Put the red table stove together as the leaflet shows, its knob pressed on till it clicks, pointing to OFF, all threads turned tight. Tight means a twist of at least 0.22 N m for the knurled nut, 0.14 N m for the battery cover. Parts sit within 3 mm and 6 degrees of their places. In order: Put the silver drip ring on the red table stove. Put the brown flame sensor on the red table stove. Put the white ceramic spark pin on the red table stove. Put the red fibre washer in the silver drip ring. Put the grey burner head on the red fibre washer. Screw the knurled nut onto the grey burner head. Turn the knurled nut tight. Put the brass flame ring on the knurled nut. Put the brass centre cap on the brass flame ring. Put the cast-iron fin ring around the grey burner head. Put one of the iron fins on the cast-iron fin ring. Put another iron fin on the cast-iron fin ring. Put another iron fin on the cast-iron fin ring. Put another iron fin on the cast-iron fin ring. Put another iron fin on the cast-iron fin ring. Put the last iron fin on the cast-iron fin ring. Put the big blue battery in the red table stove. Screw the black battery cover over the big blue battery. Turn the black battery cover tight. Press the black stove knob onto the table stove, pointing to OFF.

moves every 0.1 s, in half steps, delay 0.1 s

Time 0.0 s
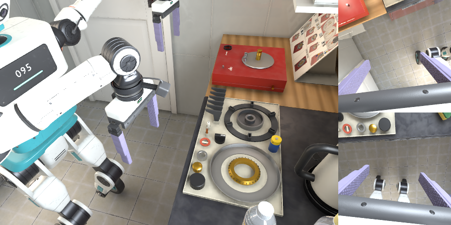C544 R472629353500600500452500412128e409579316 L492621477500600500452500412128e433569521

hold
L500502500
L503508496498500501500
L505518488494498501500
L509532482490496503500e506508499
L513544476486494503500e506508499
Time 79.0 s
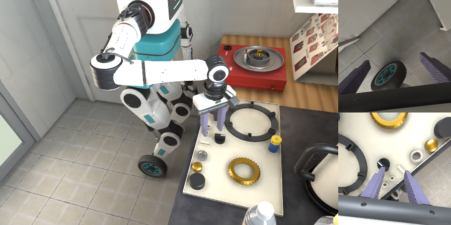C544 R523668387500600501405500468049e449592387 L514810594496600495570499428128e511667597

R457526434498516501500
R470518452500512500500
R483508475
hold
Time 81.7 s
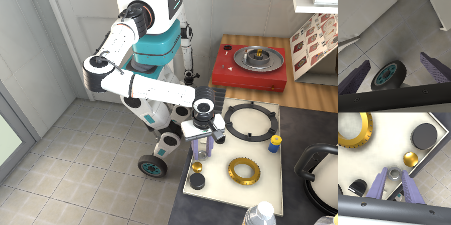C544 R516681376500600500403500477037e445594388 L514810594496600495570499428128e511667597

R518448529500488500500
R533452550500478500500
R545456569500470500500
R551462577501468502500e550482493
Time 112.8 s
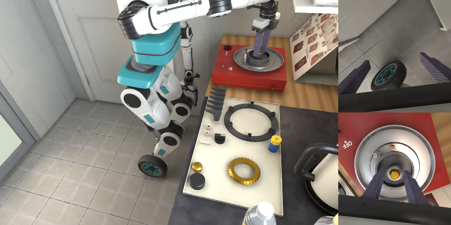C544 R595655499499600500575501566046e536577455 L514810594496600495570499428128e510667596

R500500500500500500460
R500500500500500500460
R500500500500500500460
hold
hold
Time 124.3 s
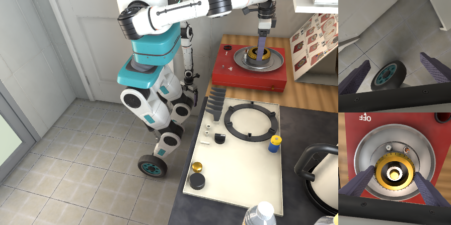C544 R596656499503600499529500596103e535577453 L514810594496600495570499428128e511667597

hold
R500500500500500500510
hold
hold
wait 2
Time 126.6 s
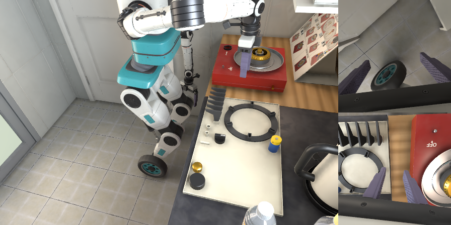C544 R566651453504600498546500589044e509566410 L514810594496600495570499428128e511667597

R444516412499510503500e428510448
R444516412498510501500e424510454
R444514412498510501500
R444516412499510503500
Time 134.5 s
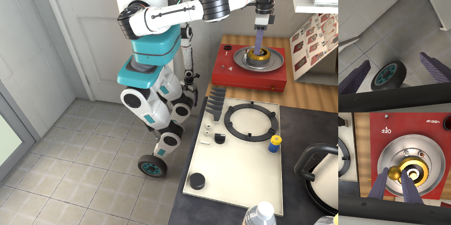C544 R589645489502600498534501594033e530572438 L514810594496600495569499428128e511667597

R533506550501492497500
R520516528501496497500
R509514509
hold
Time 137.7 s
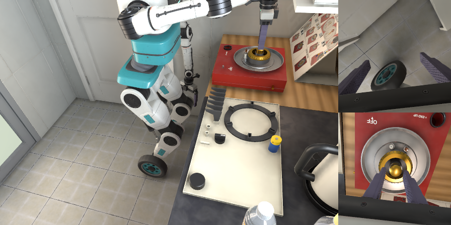C544 R595645498503600499525500597044e535575451 L514810594496600495570499428128e511667597

R454506420501446502500
R449514409499438503500
R448518407499438503500
R447520410499438503500
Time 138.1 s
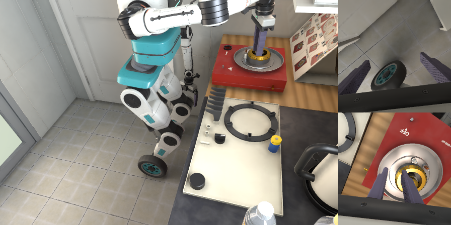C544 R584646479503600500481501598034e525575426 L514810594496600495570499428128e511667597

R448520407499436503500
R448520407499436503500e441510424
R448518407499438503500
R448518407499438503500
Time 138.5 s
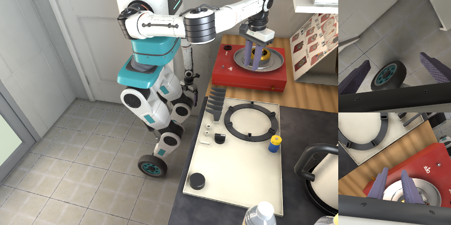C544 R573650458502600501437501578034e511578408 L515810594496600495570499428128e510667597

R448520407497436504500
R447520405497436504500
R448520407499436503500
R448520407498436501500
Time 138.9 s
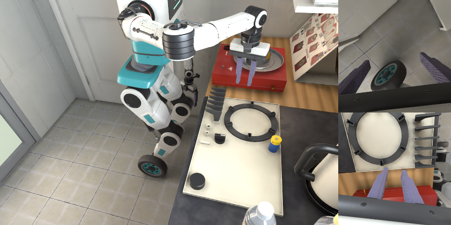C544 R563654440501600501410500544034e499581398 L514810594496600495570499428128e510667596

R448520407498438501500e423512466
R450524411498440501500
R456530419498444501500
R468540442498458501500
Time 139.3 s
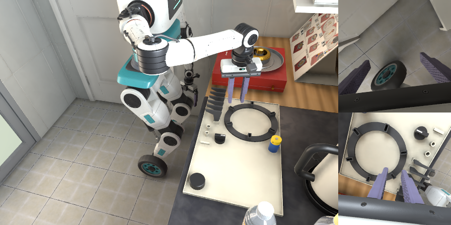C544 R550660417501600501400501493034e478587389 L514810594496600495570499428128e510667596

R482548467498476501500
R493552486498490501500
R498552496
R500532500
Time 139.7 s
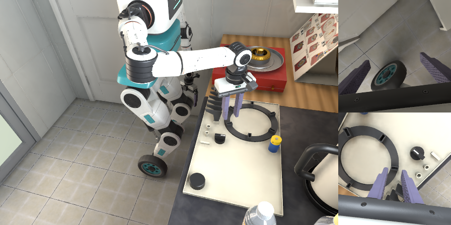C544 R546670410500600500403500476034e476591388 L514810594496600495570499428128e510667596

hold
hold
hold
hold
R500520500
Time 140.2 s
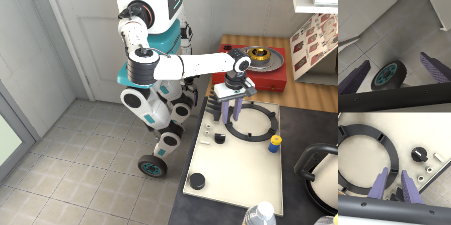C544 R546673410500600500403500477034e476591388 L514810594496600495570499428128e510667596

R500540500
R502542499
R500534500
R498518501
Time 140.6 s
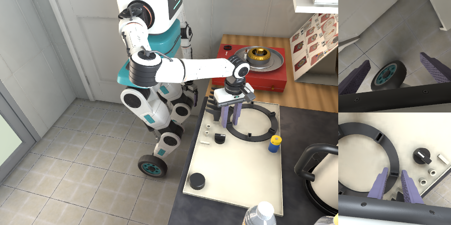C544 R547680410500600500403500477034e477593388 L514810594496600495570499428128e510667596

R500506500
hold
R500500500500500500466
hold
hold
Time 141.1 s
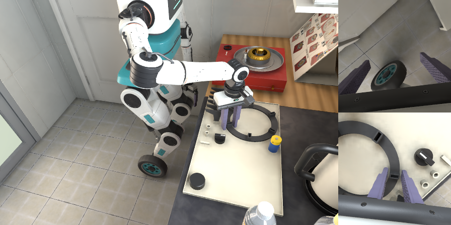C544 R546682410500600500403500477034e478594388 L514810594496600495570499428128e510667596

hold
hold
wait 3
R500494500
R500488500
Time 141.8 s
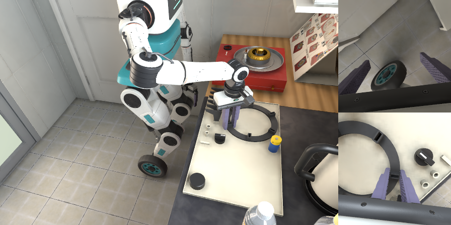C544 R546682410500600500403500477025e477594388 L514810594496600495570499428128e510667596

R500482500e500488500
R503474501
R504462503
R504446503502500495500
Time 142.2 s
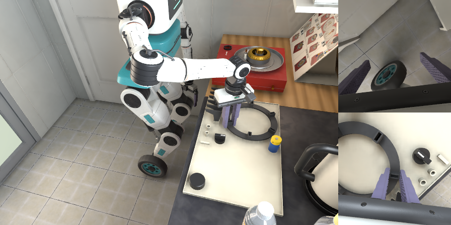C544 R546677410498600499403498477025e478591389 L515810594496600495570499428128e510667596

R507430505502498495500
R511422513502494495500
R522424532500486496500
R535430554500476496500
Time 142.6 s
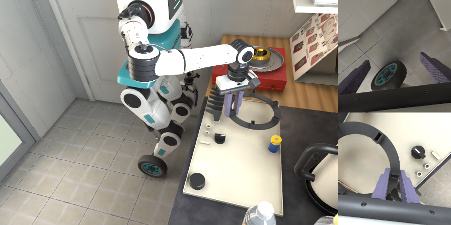C544 R548662414499600500404499472025e479587389 L514810594496600495570499428128e510667596

R548440572500468496500e559470520
R555448580501464497500e569470528
R555452586503462496500e572474534
R555454586502462495500e568478540
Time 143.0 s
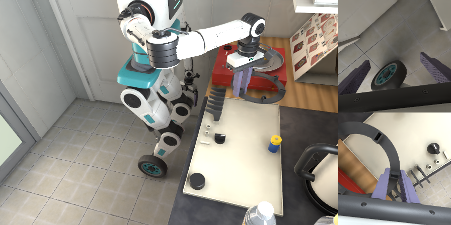C544 R558652429498600499414498450025e491582393 L514810594496600495570499428128e510667596

R557454586502464495500e568478545
R557456586502464495500e567480550
R553464581502464495500e560484551
R549472578503466496500e554488552
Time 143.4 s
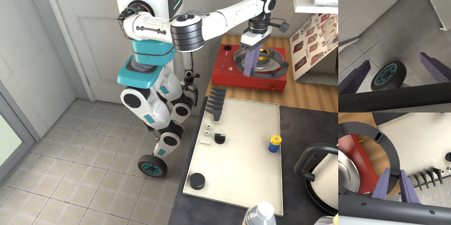C544 R572642450499600498435497424025e511576408 L515810594496600495570499428128e510667597

R553486581505466496500e555496558
R555500585505462496500e556504564
R553514581503464496500e552510566
R549524574503468496500e544516563
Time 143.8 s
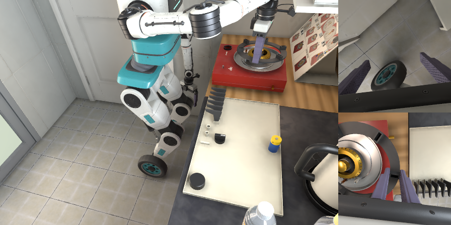C544 R582642466498600498456498410025e521576419 L514810594496600495569499428128e510667597

R536538556505476496500e531524545
R524548535505484496500e518528523
R512546516e509526505
R503534507504498498500e504520498
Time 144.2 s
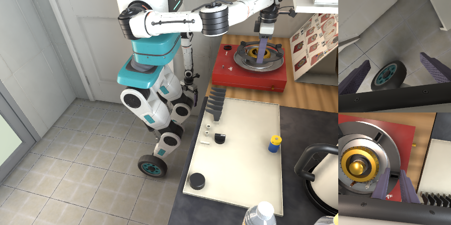C544 R589651477500600498471498404025e530581431 L515810594496600495570499428128e511667597

R500518504e499510494
Re497502493
R500496500
R500494500505500497500
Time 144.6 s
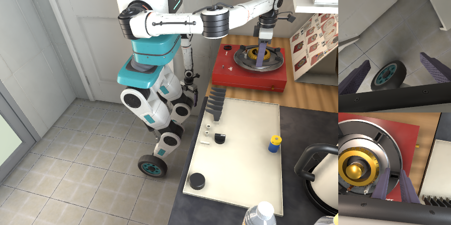C544 R589655477500600498471498404025e530584432 L514810594496600495570499428128e510667597

hold
R501494502506500499500
hold
hold
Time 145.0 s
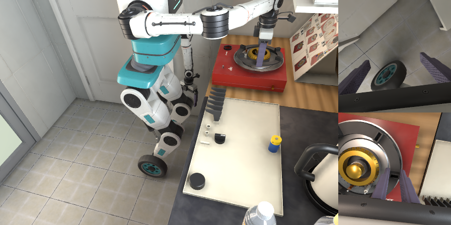C544 R589655477500600499472499404025e530584431 L514810594496600495570499428128e510667597

R498498501
R498502501
R498504501505500497500
R499506503
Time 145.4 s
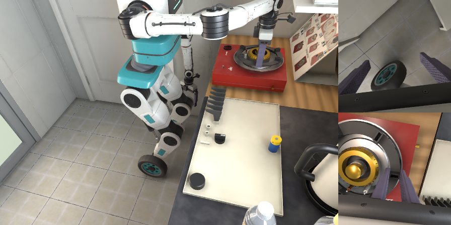C544 R589656477500600499471499404025e530584431 L514810594496600495570499428128e511667597

R499506503
R501506502
R501506502
R498506501
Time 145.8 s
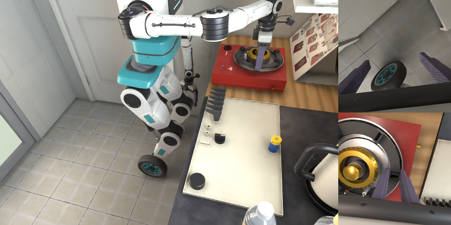C544 R589659477500600499471500404025e530585431 L514810594496600495570499428128e511667597

R499506503
R501506502
R501506502
hold
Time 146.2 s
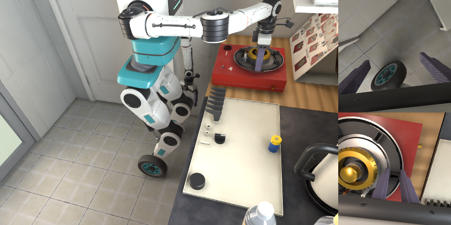C544 R589661477500600500471500404025e530586431 L514810594496600495570499428128e511667597

hold
R500498500504500498509
hold
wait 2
R500502500500500500510
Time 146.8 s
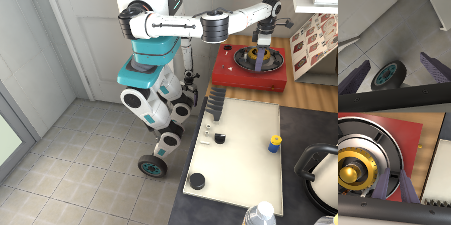C544 R589661477501600500471500404025e530587430 L514810594496600495570499428128e510667597

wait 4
R498504501500500500492
hold
hold
hold
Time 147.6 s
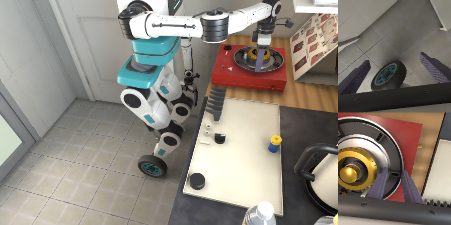C544 R589661477501600499471500404035e530587431 L514810594496600495570499428128e511667597

hold
R499504503501500502505
hold
hold
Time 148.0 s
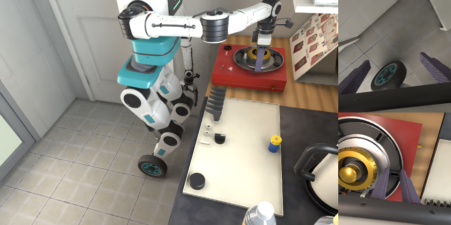C544 R589661477501600499471499404027e530587431 L514810594496600495570499428128e511667597

R499502503500500500500
hold
hold
R500502500
